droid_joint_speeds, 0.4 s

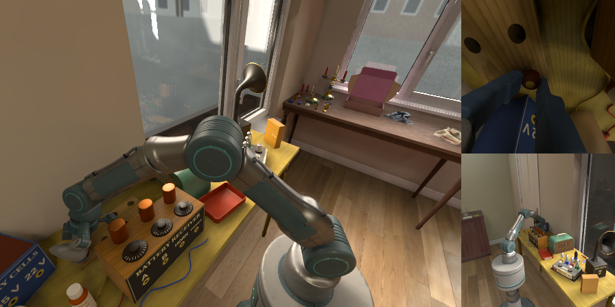R joints -12 43 83 16 39 -43, 710 182 994, 23 22 -95, -69 72 0, 27. Torso joints 224. Base. Camera 227 395 1645, 19 -81 -56, -95 -29 9

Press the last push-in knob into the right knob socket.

[0.07, -0.19, -0.03, -0.04, 0.23, 0.00, 1.00, 0.000, 0.000, 0.000, 0.000]
